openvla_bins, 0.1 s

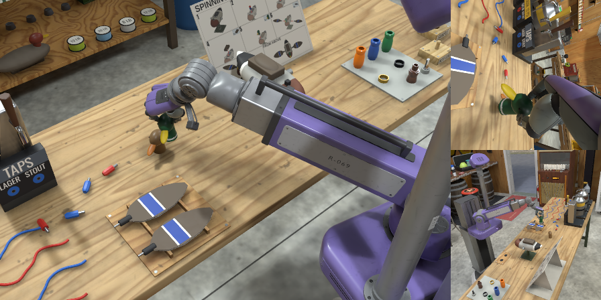R -142 -76 1262, 13 30 94, -99 -1 14, 7, tips 15 31 120, 14 73 123, 7 33 70, -8 29 64, -17 31 57. Base. Camera 1043, -1 -71 -71

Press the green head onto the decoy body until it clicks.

141 115 134 128 121 122 0 128 128 128 128 128 128 128 128 128 128 128 128 128 128 128 128 128 128
